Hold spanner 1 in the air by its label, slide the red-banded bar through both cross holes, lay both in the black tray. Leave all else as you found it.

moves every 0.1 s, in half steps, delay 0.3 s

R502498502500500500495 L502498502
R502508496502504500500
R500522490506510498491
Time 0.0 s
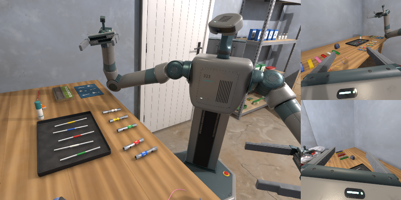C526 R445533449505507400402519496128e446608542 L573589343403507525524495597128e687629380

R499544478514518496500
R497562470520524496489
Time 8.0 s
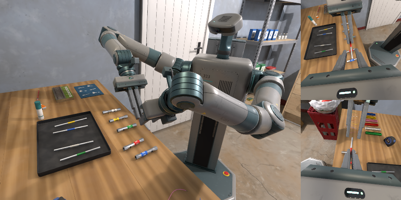C526 R495592400532570437411500455007e444532522 L501586388468571563589500546035e595573376

hold
L506496502
hold
R504498500
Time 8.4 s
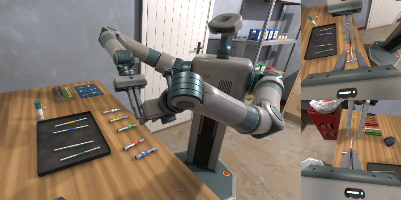C526 R495592400532570437411500455007e444532522 L501586388468571563589500546035e595573376

hold
L504498502
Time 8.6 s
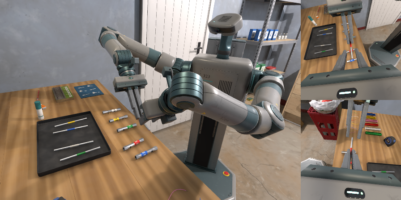C526 R495592400532570437411500455007e444532522 L501586388468571563589500546035e595573375

hold
hold
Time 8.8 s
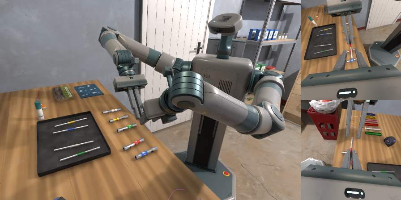C526 R495592400532570437411500455007e444532522 L501586388468571563589500546035e595573375

L496512516
L489528530
L487540536
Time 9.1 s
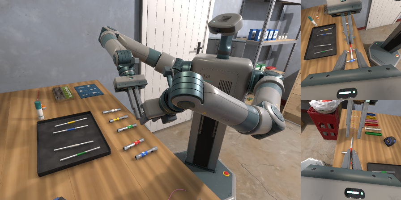C526 R495592400532570437411500455007e444532522 L502586388468571563589500546035e595573375

L489540530
L496526518
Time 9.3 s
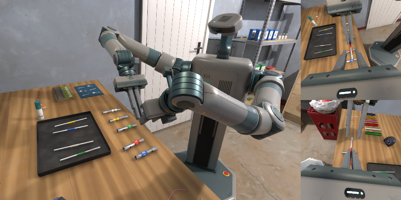C526 R495592400532570437411500455007e444532522 L500589391468571563589500546035e595575375

hold
hold
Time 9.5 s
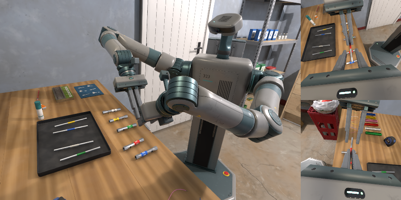C526 R495592400532570437411500455007e444532522 L499592393468571563589500546035e595578376

L502498502500502500465
hold
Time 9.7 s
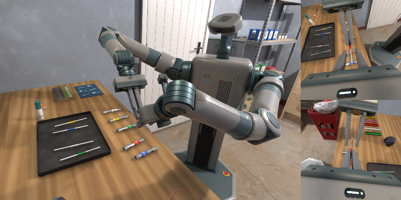C526 R495592400532570437411500455007e444532522 L499593393468571563589500546035e595580376

L502498502
hold
